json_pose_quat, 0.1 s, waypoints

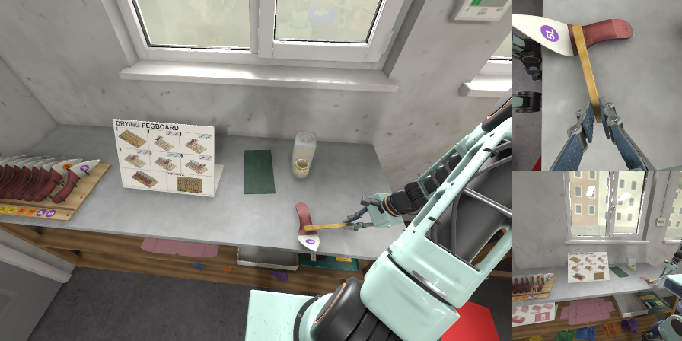R 396 -169 40, 12 36 -92, 97 17 19, 13. Base. Head 6 49. Camera -2 143 762, 66 7 -75, 10 -99 0
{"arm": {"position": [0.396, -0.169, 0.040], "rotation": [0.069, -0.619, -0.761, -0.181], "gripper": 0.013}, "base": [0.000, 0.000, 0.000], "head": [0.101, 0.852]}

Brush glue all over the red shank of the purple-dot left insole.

{"arm": {"position": [0.392, -0.142, 0.043], "rotation": [0.066, -0.619, -0.762, -0.178], "gripper": 0.009}, "head": [0.098, 0.850]}
